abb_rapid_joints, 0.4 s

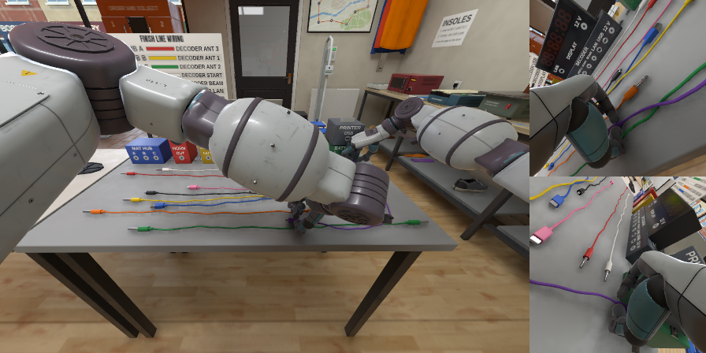R joints 118 46 -70 56 111 -73 -82, 955 -391 32, 30 -1 -95, 14 99 3, 4, tips 24 41 133, 27 75 135, 9 55 89. L joints 144 9 -109 116 66 -100 104, 629 -86 3, 5 38 -92, -99 -8 -8, 0, tips 23 -43 133, 27 -71 136, 9 -56 79. Torso joints 277. Base. Head 0 33. Camera 268 0 396, 84 0 -55, 0 -100 0
T_ROB_R: MoveAbsJ [117.9,46.2,-70.3,56.2,111.4,-72.6,-82.1], vmax, fine, tool0;
T_ROB_R: g_MoveTo 3.6;
T_ROB_R: Set_thumb [24.0,41.1,133.2];
T_ROB_R: Set_index [26.5,75.5,135.2];
T_ROB_R: Set_middle [8.5,54.7,89.1];
T_ROB_L: MoveAbsJ [144.3,8.6,-109.4,116.3,65.9,-100.4,104.3], vmax, fine, tool0;
T_ROB_L: g_MoveTo 0.0;
T_ROB_L: Set_thumb [23.5,-43.4,133.2];
T_ROB_L: Set_index [26.9,-71.4,135.7];
T_ROB_L: Set_middle [8.9,-55.9,78.7];
Set_torso [276.5];
Set_base [0.0,0.0,0.0];
Set_head [0.0,33.1];

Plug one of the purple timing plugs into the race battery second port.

T_ROB_R: MoveAbsJ [118.5,49.6,-69.4,62.6,110.8,-68.2,-81.6], vmax, fine, tool0;
T_ROB_R: g_MoveTo 7.3;
T_ROB_R: Set_thumb [24.1,38.9,133.0];
T_ROB_R: Set_index [26.0,77.6,135.2];
T_ROB_R: Set_middle [8.5,54.7,92.9];
T_ROB_L: MoveAbsJ [144.1,8.5,-109.6,116.2,65.8,-100.4,104.3], vmax, fine, tool0;
T_ROB_L: Set_thumb [25.0,-51.9,129.8];
T_ROB_L: Set_index [28.5,-63.9,131.7];
T_ROB_L: Set_middle [8.9,-55.9,78.5];
Set_torso [277.4];
Set_base [-0.2,0.0,0.0];
